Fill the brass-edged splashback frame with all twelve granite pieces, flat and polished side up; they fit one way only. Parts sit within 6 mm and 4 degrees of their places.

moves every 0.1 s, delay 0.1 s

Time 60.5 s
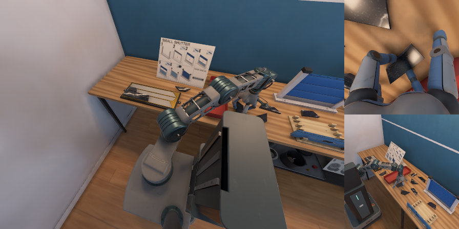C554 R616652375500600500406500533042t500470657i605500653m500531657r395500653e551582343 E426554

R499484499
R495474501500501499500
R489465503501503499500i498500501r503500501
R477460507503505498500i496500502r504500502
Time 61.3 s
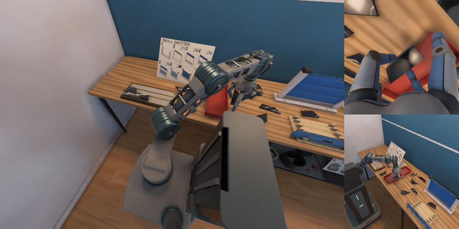C554 R594627381510599513413502549042t500470657i601500654m500531657r400500655e525560339 E426554

R433488518516515493500i497500501r502500501
R432495517517514493500
R433499517517514494500
R433500518516514496500
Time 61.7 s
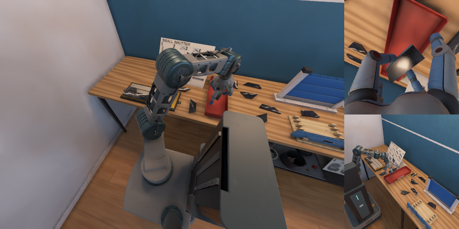C554 R567624390525591533426496567042t500470657i598500655m500531657r402500656e491548331 E426554

R434500518515513498500
R434500518513513501500
R434500518510513503500
R435500519507512505500
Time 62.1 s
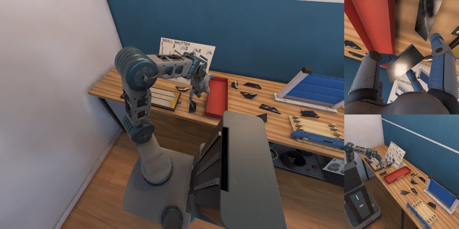C554 R539624398534583545440482578042t500470657i598500655m500531657r402500656e467544323 E426554

R435499520506512506500
R435499520505512507500
R435499520504512508500
R435499520501513509500
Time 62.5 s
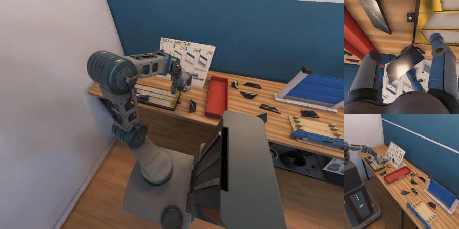C554 R511624407534583545458470586042t500470657i598500655m500531657r402500656e455544319 E426554

R435499520499513510500
R435499521495513512500
R436499521491513514500
R436499521488514516500
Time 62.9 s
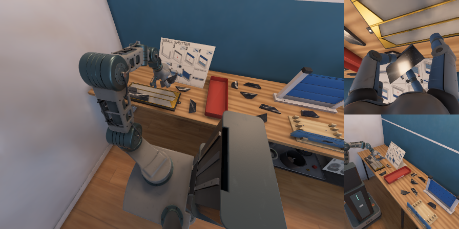C554 R483624415527591533481471594042t500470657i598500655m500531657r402500656e450546326 E426554

R437500521485515516500
R437502522483515516500
R437506523482515516500
R444510520484513513500
